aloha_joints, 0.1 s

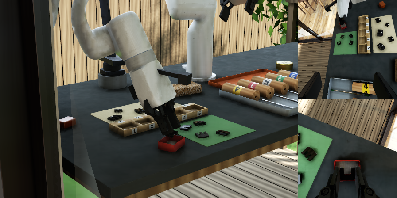R joints 12 23 11 129 15 1 -25, 585 -115 864, 39 24 -89, 53 -85 0, 29. L joints 14 -51 -16 160 33 47 -100, 384 238 1084, 37 -59 -71, -93 -22 -31, 89. Camera 1568 -692 1270, -84 45 -29, 47 88 -1
[0.252, -0.882, -0.280, 2.794, 0.575, 0.828, -1.752, 1.00, 0.210, 0.403, 0.200, 2.258, 0.266, 0.020, -0.443, 0.32]

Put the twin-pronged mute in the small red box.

[0.252, -0.882, -0.280, 2.794, 0.575, 0.828, -1.752, 1.00, 0.211, 0.450, 0.205, 2.245, 0.263, -0.017, -0.446, 0.00]
